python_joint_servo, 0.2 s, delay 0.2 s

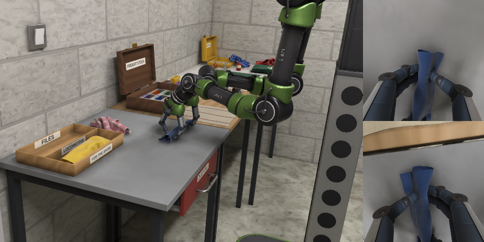R joints -25 -1 99 -19 -61 -151, 503 -64 823, 4 0 -100, -100 2 -4, 17, tips 0 -20 144, 12 13 146, -12 14 147. L joints -21 -1 99 -16 -59 -156, 511 85 823, 4 0 -100, 100 -1 4, 16, tips 0 18 144, 12 -15 146, -12 -16 146. Torso joints 663. Base. Camera -34 1423 1381, 33 -88 -33, -93 -37 5
right.servo_j([-0.431, -0.009, 1.730, -0.337, -1.061, -2.630])
right.gripper.move(0.017)
right.move_thumb(0.000, -0.020, 0.144)
right.move_index(0.012, 0.013, 0.146)
right.move_middle(-0.012, 0.014, 0.147)
left.servo_j([-0.367, -0.015, 1.737, -0.275, -1.033, -2.729])
left.gripper.move(0.016)
left.move_thumb(0.000, 0.018, 0.144)
left.move_index(0.012, -0.015, 0.146)
left.move_middle(-0.012, -0.016, 0.146)
torso.move(0.663)
base.move(0.000, 0.000, 0.000)

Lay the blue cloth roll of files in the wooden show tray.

right.servo_j([-0.429, -0.008, 1.718, -0.335, -1.059, -2.629])
right.gripper.move(0.002)
right.move_thumb(0.000, -0.016, 0.144)
right.move_index(0.012, 0.011, 0.145)
right.move_middle(-0.012, 0.008, 0.145)
left.servo_j([-0.366, -0.015, 1.726, -0.273, -1.031, -2.729])
left.gripper.move(0.001)
left.move_thumb(0.000, 0.015, 0.144)
left.move_index(0.012, -0.012, 0.146)
left.move_middle(-0.012, -0.013, 0.145)
